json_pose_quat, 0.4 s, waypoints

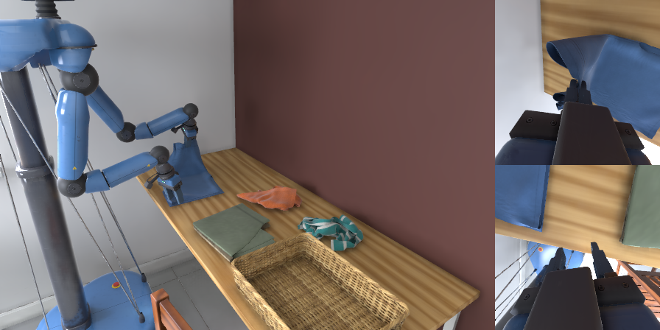R 363 -175 103, 23 11 -97, 43 -90 0, 51. L 561 214 191, 0 42 -91, 2 -91 -42, 6. Base. Camera 18 -1446 805, 44 81 -39, 88 -48 0
{"right": {"position": [0.363, -0.175, 0.103], "rotation": [0.027, -0.967, -0.218, -0.126], "gripper": 0.051}, "left": {"position": [0.561, 0.214, 0.191], "rotation": [0.213, -0.977, -0.012, -0.002], "gripper": 0.006}, "base": [0.000, 0.000, 0.000]}

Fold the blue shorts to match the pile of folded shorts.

{"right": {"position": [0.363, -0.179, 0.103], "rotation": [0.030, -0.967, -0.217, -0.127]}, "left": {"position": [0.560, 0.210, 0.192], "rotation": [0.217, -0.976, -0.012, -0.003], "gripper": 0.007}, "base": [0.000, -0.091, 0.002]}
